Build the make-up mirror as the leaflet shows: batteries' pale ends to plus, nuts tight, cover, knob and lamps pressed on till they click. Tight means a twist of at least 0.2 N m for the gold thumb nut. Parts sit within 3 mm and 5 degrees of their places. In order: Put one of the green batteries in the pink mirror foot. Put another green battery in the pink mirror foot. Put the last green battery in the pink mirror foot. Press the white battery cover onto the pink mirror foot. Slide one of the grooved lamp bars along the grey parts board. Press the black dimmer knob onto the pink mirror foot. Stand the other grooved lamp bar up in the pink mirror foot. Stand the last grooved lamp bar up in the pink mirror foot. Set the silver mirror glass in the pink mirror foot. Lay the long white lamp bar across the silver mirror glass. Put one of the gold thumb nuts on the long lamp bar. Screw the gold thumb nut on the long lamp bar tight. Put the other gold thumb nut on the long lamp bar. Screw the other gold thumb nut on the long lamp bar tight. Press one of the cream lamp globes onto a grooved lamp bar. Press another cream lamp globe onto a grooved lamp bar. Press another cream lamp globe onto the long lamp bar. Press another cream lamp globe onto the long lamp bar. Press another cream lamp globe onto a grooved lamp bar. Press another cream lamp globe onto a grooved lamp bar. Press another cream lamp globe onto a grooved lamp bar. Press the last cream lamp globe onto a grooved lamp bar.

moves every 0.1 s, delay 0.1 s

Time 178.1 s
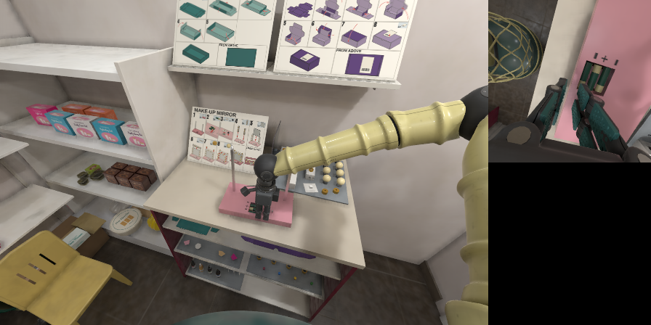C539 R515653365499600500524500597021e619540339

R479501507
R488499504
hold
R500500500
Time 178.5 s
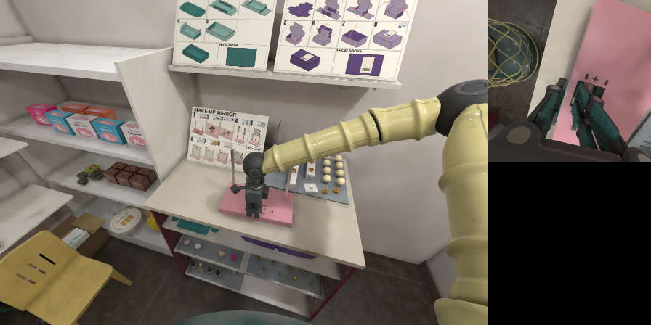C539 R508653367500600500524501597021e611540343

hold
R501499500
R506491500501499501500
R515485499502497502500
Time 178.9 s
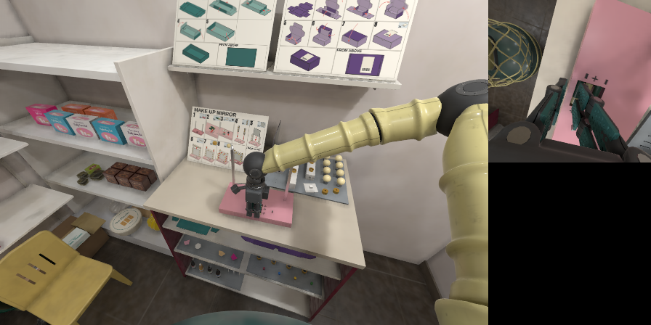C539 R508653367499600500523500597021e612540343

R532485498503495502500
R547489498504494503505e552501466
R554493499504494503500e556506461
R556497500503495502500e551508460
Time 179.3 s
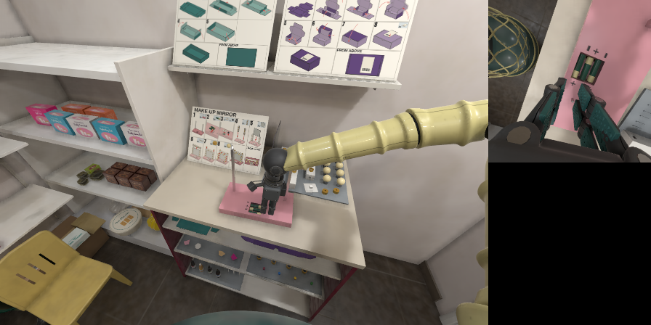C539 R524647366495600505516496599026e627538333

R555500503501496501500e547509460
R554501507501496500500e541510462
R554502513500497499500e534510466
R552503519499497499500
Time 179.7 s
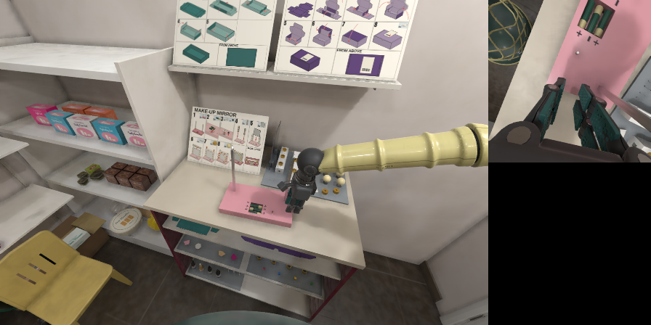C539 R548647369492599507510493599026e648542315

R547502527499497498500
R542501535499498497500
R534502542498498497500
R528503547498498497500
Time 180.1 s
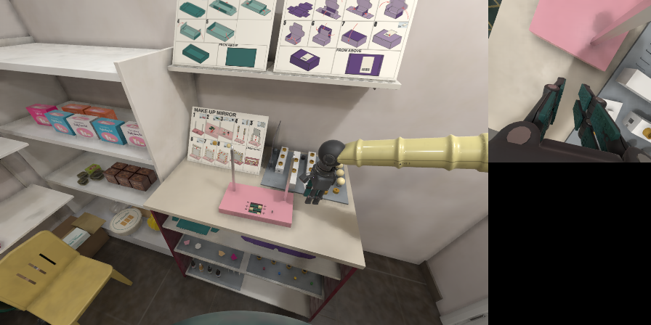C539 R568648382494600505506495600026e656546307

R524504550498498497500
R521504549498499497500e483507524
R515503540498499497500
R509503529499499498500
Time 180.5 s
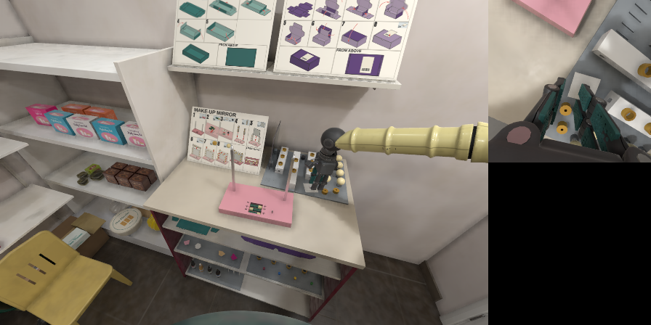C539 R579650402497600501503499600026e651548314

R503501515
R500499505
R499498500501500499500
hold
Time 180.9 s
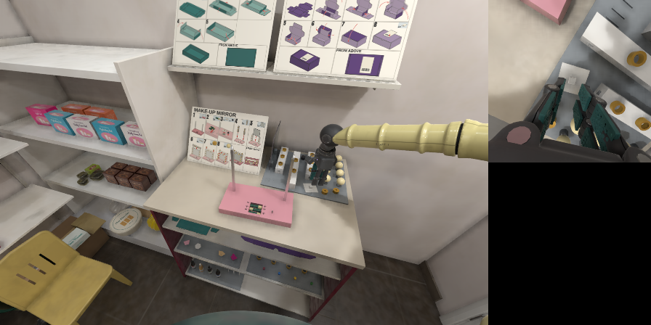C539 R581651408498600500502500600026e648549318

R498502500
R499510500
R500518500
R500522500
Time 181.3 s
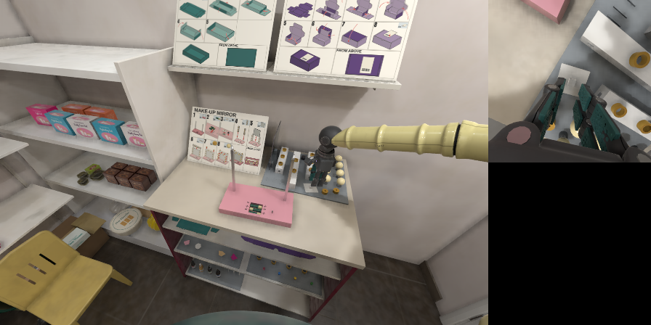C539 R580652408499600500502500600026e647549319

R499520500
R499512500
hold
hold
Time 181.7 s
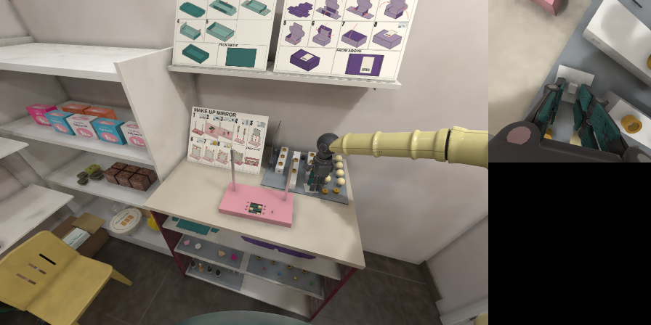C539 R580660408499600500502500600026e646553321

R500500499500500500474
R500500500
hold
hold
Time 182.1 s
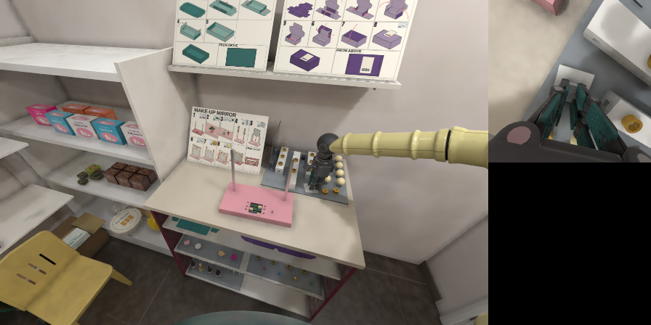C539 R580660408499600500502500600013e646553321

hold
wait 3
R499487499
R497476494
R490474477502501501500
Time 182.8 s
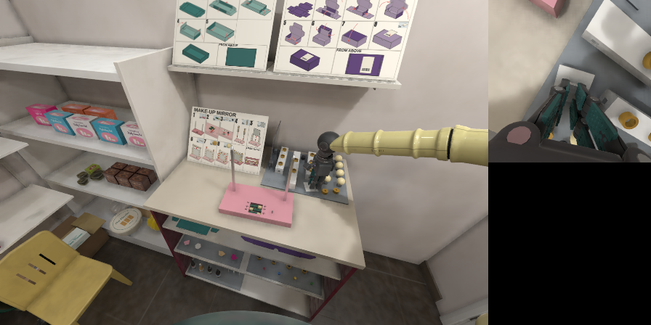C539 R580657408499600501502499600013e646552320

R483481460503501502500
R479485452503501503500
R476489452502501503500
R471493453502501502500e511497484
